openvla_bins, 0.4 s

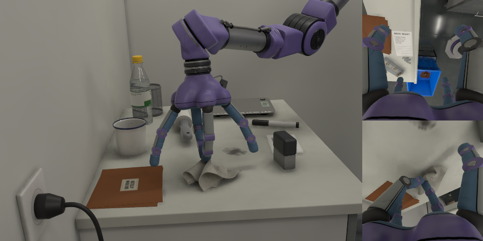R 54 75 904, 9 98 16, 19 14 -97, 0, tips 0 -8 178, 115 0 177, 0 9 178, -116 0 177. L 555 51 443, 6 95 32, -77 -16 62, 195, tips 0 110 179, 110 0 179, 0 -110 179, -110 0 179. Camera 408, -6 -95 -32

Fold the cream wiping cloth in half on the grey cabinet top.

127 137 143 128 128 128 0 128 128 128 128 128 128 128 128 128 128 128 128 128 128 128 128 128 128 255 128 128 128 128 128 128 128 128 128 128 128 128
